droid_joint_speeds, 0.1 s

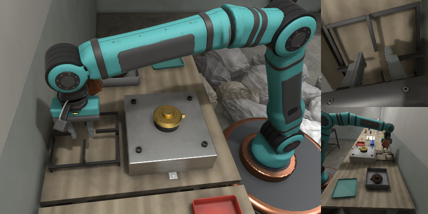R joints -21 21 77 0 82 100, 817 291 97, 0 0 -100, 98 19 0, 35. Camera 616 717 666, -1 -70 -72, -100 -5 7

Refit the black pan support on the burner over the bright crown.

[0.00, 0.01, 0.11, 0.00, -0.11, 0.00, 0.68]
